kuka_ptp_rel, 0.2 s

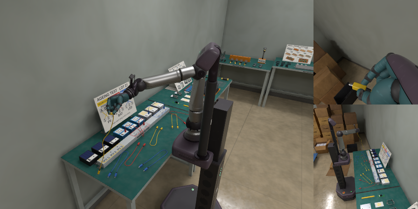R joints 25 3 68 98 68 35 -4, 331 461 524, -43 80 -41, 88 48 0, 0, tips 17 38 124, 16 59 125, 6 45 62, -10 43 56, -22 42 51. Torso joints 687. Base. Camera -328 1086 1040, 47 -75 -47, -85 -53 0

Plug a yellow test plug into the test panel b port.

; hold
